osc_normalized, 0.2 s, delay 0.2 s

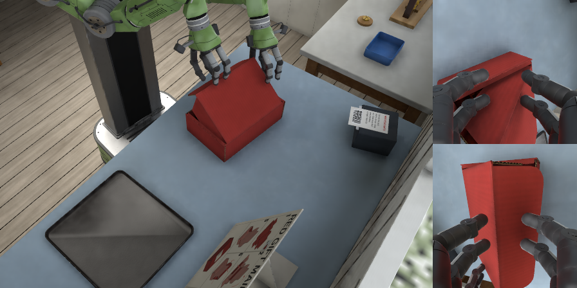R 493 -32 188, 37 0 -93, -93 1 -37, 41, tips 19 -28 147, 18 29 147, -18 28 146, -18 -28 147. L 559 135 126, 46 -16 -87, 84 -24 49, 39, tips 18 27 146, 18 -28 147, -18 -27 146, -18 28 147. Base. Camera 1102 -607 976, -43 42 -80, 69 73 1

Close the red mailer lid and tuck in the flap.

[0.031, -0.001, -0.041, 0.002, 0.032, 0.000, 0.35, 0.000, 0.000, 0.000, 0.000, 0.000, 0.000, 0.000, 0.000, 0.000, 0.000, 0.000, 0.000, 0.000, 0.000, 0.000, 0.000, 0.000, 0.000, 0.38, 0.000, 0.000, 0.000, 0.000, 0.000, 0.000, 0.000, 0.000, 0.000, 0.000, 0.000, 0.000, 0.000, 0.000, 0.000]
